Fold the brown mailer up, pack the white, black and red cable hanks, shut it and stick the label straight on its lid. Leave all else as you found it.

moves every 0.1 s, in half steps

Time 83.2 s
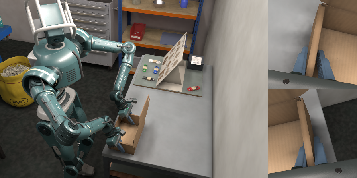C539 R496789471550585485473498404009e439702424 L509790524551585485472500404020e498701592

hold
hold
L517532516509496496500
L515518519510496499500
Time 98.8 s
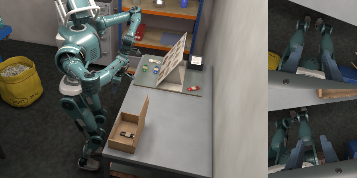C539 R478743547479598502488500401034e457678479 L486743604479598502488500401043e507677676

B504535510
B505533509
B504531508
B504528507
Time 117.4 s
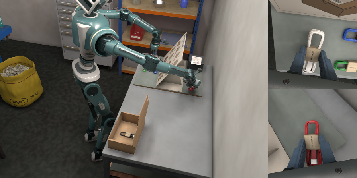C539 R614777605536581546579500439028e530704562 L549776699500600500467500405028e485703732

R445408413497502505500 L422388492501480507500
R447424401493504508500 L401412481499470511500
R446430398493506510500 L386428471500460513500e464446553
R425434416492508511500 L373438466500456513500e467452544
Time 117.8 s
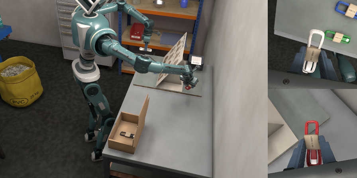C539 R602761586533585542577501436028e517694543 L528758694494600499491498400028e479690745

R403438443490510515500 L371444465500454516500e469458536
R385446477486512517500 L371450462499452515500e469464533
R376454503485512519500 L371454462499452515500e469464529
R371458517483512518500 L369456461499452515500
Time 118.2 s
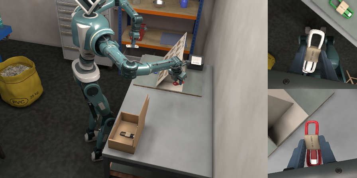C539 R578751582525592531571504430028e499694530 L502747686486599495524498403028e472681752

R371458519485512519500 L374458464500454516500
R371460528485514519500 L416472475501468512500
R373466541484514521500 L467490489
R385478561481516522500 L496500498
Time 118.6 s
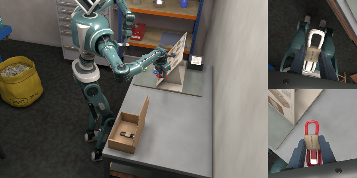C539 R551743589515597519563505423028e490698526 L487743682481598492541500409028e468677755

R397490581480516524500
R404496594481516526500
R404498598481516526500e596456558 L500500500
R406498599482516525500e602446576
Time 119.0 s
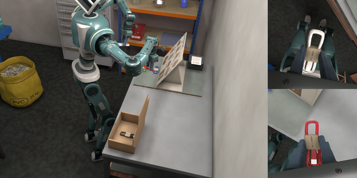C539 R531743608499600504553504415028e504691533 L488743682481598492541500409028e469677755

R407498600480516524500
R406498602481518526500
R409498597482516525500
R440498565489512517500
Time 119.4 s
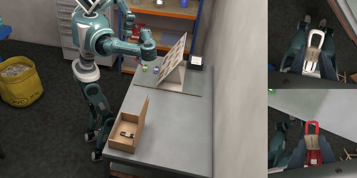C539 R513743628483598491543499410028e525681555 L488743682481598492541500409028e469677755

R473500529
hold
hold
hold
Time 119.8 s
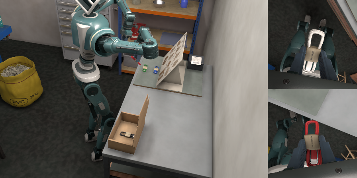C539 R511743629481598491541500409028e528680560 L488743682481598492541500409028e469677755

hold
R502500501
R502500501 L500500500
hold
hold
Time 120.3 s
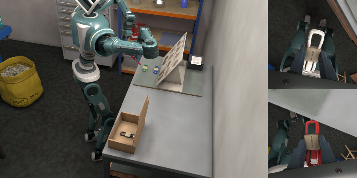C539 R511743630481598491541500409028e528680560 L488743682481598492541500409028e469677755

hold
B500500499
B499499492
B497496480
B495493464
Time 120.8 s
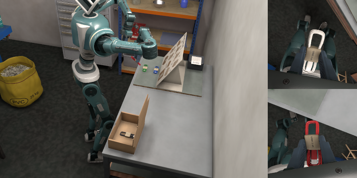C539 R511743627481598491539500408028e526680557 L488743680481598492539500408028e471677753

B494491450
B493490439
B492488431
B490487426
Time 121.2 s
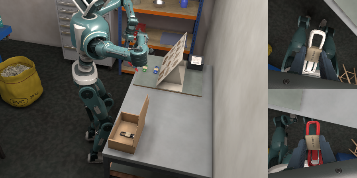C539 R506743608480598495523500403028e508680536 L492743664479598495523500403028e488677739

B490487425
B490487426
B491488430
B492489438
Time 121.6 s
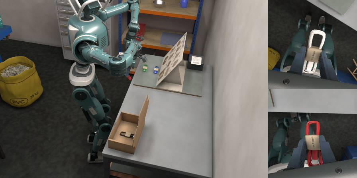C539 R494743585479598500501500400028e481680515 L493743643479598500501500400028e505677717

B494491448
B496493461
B497496476
hold
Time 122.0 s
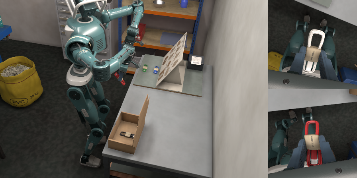C539 R486743574479598502490500401028e464680505 L492743631479598503490500401028e512677704

B499498499
B499495500
B498492498
L499500497 B497488496
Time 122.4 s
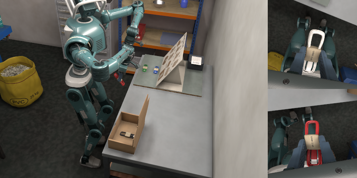C539 R485743572479598502489500401028e463680504 L491743629479598502489500401028e512677702

B496484495
B495481495
B494478495
B493476494
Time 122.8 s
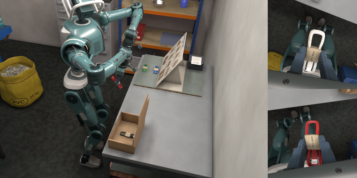C539 R481743564479598502487500401028e459680496 L488743621479598503488500401028e510677693

B493473493
B492470492
B492468492
B491466491
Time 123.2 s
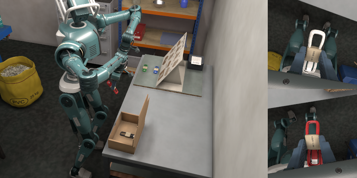C539 R476743553479598503486500401028e451680483 L484743610479598503486500401028e507677679

B490464491
B490463490
B490462490
B490461490
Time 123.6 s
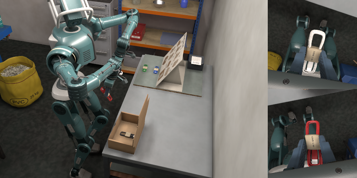C539 R467743534480598504483500402028e441680467 L477743591479598504483500402028e502677662

B489459490
B489459490
B489459489
B489460489
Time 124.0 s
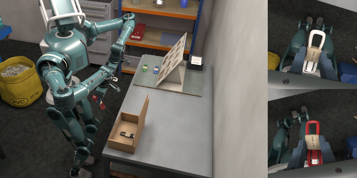C539 R459743519480598504480500402028e430680450 L470743575480598504480500402028e497677643

B489460490
B489461490
B490462490
B490464491
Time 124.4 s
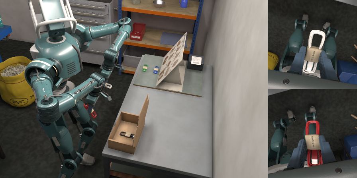C539 R448743500480598505477500403028e418680434 L461743556480598505477500403028e491677625

B491465491
B491467492
B492469492
B492471493
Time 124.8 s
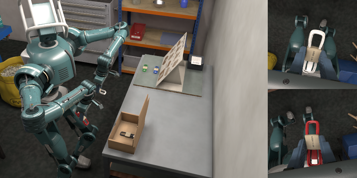C539 R439743485480598505474500403028e408680421 L454743541480598506474500403028e485677610

B493474493
B494477494
B495480495
B496483496
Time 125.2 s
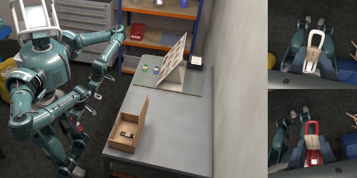C539 R433743476480598506473500404028e401680412 L449743531480598506473500404028e481677599

B496487496
B497490497
B498493498
hold
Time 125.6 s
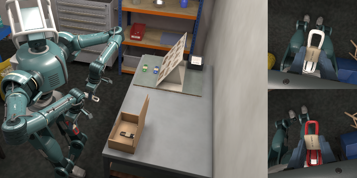C539 R430743471480598506472500404028e397680407 L446743526480598506472500404028e479677594

hold
hold
hold
hold
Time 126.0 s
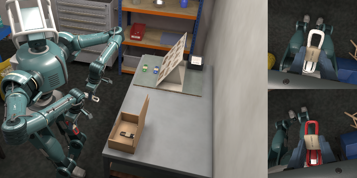C539 R430743471480598506472500404028e397680407 L446743526480598506472500404028e479677594

L550518488498500495500
L601536477496500486500
L629546472495500484500
L627546471493500483500e504518493
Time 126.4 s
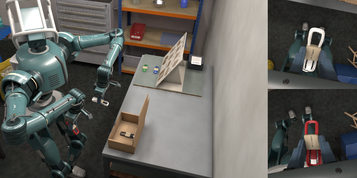C539 R430743471480598506472500404028e397680407 L463749523487599504472500404028e480681594

L627546471493500483500
L627546471494500481500
L627546471494500481500
L624550472493500483500e503528470
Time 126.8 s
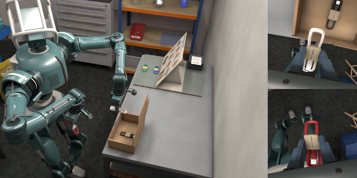C539 R430743471480598506472500404028e397680407 L489758517499600501472500404028e481686590

L604566476494500486500
L577584483495500488500
L542600489498500492500
L517604493
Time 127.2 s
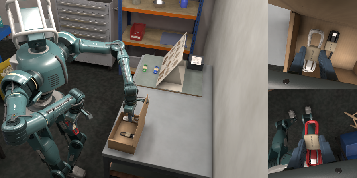C539 R430743471480598506472500404028e397680407 L505775514506600498473500404028e481696583

L502594496e494550481
L501574498498500499515e495536484
L501540498
L498514499
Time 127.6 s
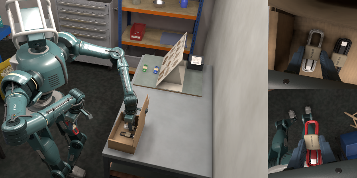C539 R430743471480598506472500404028e397681407 L506791513507600498472500404039e480704580

L500500500
R508502502499500497500
R549516510496500486500
R596530520494500474500 L500490500
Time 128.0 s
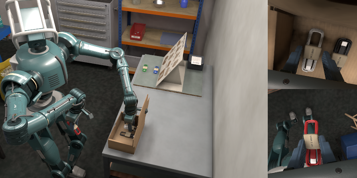C539 R431743471482598505472500404028e399681408 L505791513507600498472500404043e480704580

R620538526490500467500 L500446500
R624538528489500465500e574498540 L501396503500502500500
R622536527490500463500 L500372516496512498500
R622536527490500463500 L503376533491522495500
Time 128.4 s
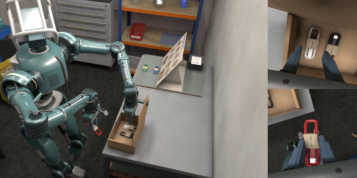C539 R459752477507600498472500404028e415681416 L506773514508600497469499405043e481695585

R624536526490500463500 L506396556483536493500e493446610
R624536528489498465500 L508416573475550491500e483460629
R620540526489498465500 L508430582473556490500
R612546524491500466500 L508436582473556490500
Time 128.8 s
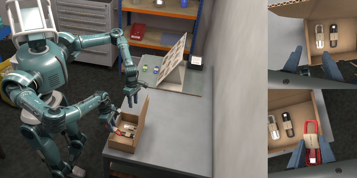C539 R484759483531595491472499404028e428685427 L507754528510597478441488420043e478686610

R586566517494500474500e542538545 L510442578474556488500
R556584510495500484500 L513446573474558488500
R527596505498500492500 L522458555474558488500
R509598500 L533474536474558488500
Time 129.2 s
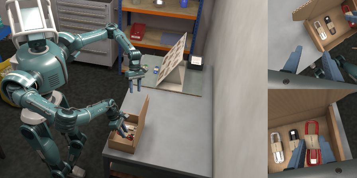C539 R497775485543589487472499404028e435696435 L511742544505590457413483453043e469689631

R501586498 L545490513474558488500
R501566498501500498515e506534514 L556504496474558488500
R500538500e502518508 L564514482473558488500
L568520475473556488497
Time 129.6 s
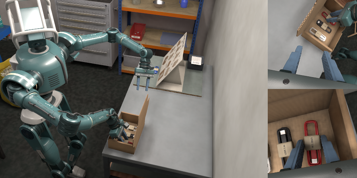C539 R498789485544589487472500404040e436704438 L522742544490581442401485496043e471696627

L562520477477550488500
L554518479482542488500
L547514484485534490500
L528510490489522494500
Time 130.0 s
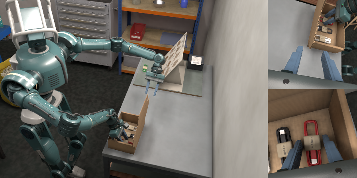C539 R497789485544589488472500404043e436704438 L533747540475573436404493529040e478702608

hold
hold
hold
L502500501
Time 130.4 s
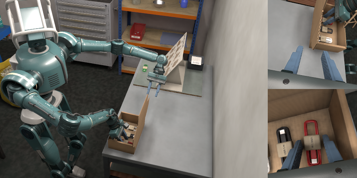C539 R497789485544589487472500404043e436704438 L534747539474571435406495533040e479703604

hold
R500472500
R500422500
R498386492499494502500e487428470
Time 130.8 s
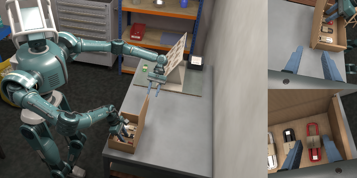C539 R497779485544589488473500404043e435700436 L534747539474572435406495532040e479703604

R491378479499486502500e472418460
R482388461501472503500e448426440
R473406440502456505500
R467424426501444507500
